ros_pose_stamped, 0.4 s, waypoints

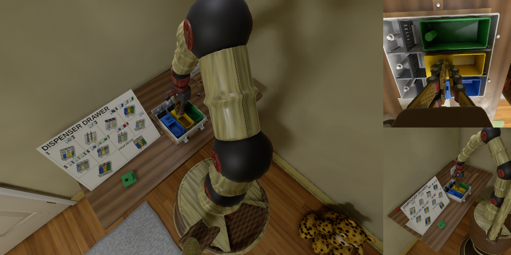R 457 -156 96, -1 9 -100, -100 -1 1, 5. Base. Camera 25 146 860, 36 -32 -87, -66 -75 0
pose: {position: {x: 0.4570, y: -0.1560, z: 0.0956}, orientation: {x: -0.710, y: 0.703, z: 0.034, w: 0.028}}
gripper: {position: 0.0049}
base: {forward: 0.0000, left: 0.0000, turn_left: 0.000}

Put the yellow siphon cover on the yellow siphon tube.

pose: {position: {x: 0.4575, y: -0.1551, z: 0.0922}, orientation: {x: -0.710, y: 0.704, z: 0.010, w: 0.003}}
gripper: {position: 0.0000}
base: {forward: 0.0001, left: 0.0001, turn_left: 0.000}
